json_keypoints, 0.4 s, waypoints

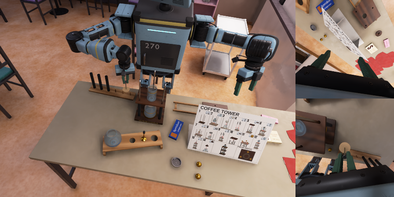R 318 -185 256, 0 0 -100, 39 -92 0, 12. L 452 444 431, 19 11 -98, -53 85 -1, 87. Base. Camera 1099 38 993, -67 -6 -74, -15 99 5
{"right": {"points": [318.4, -184.6, 376.1, 311.6, -169.9, 256.1, 324.2, -199.7, 256.1]}, "left": {"points": [429.2, 430.2, 547.7, 424.0, 488.9, 430.4, 479.9, 398.3, 430.9]}, "base": [0.0, 0.0, 0.000]}

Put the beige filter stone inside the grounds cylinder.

{"right": {"points": [337.2, -80.8, 490.9, 330.2, -69.1, 370.9, 342.9, -93.7, 371.0]}, "left": {"points": [429.2, 430.5, 547.6, 424.0, 489.1, 430.2, 479.9, 398.4, 430.8]}, "base": [0.0, -0.2, 0.000]}
